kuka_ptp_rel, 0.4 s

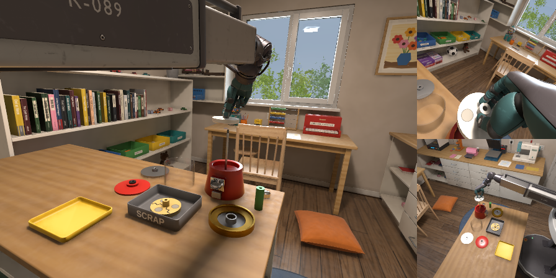R joints 14 95 200 30 -67 -22, 804 -77 296, -5 30 -95, 99 16 0, 15, tips 15 34 121, 24 63 123, 6 64 123, -8 29 64, -17 31 57. Torso joints 701. Base. Camera 82 -237 380, 93 28 -24, 30 -95 4

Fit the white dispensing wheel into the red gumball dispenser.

PTP_REL {A1 0.17, A2 -1.18, A3 4.4, A4 -0.55, A5 1.44, A6 0.36}
GRIP(0.0)
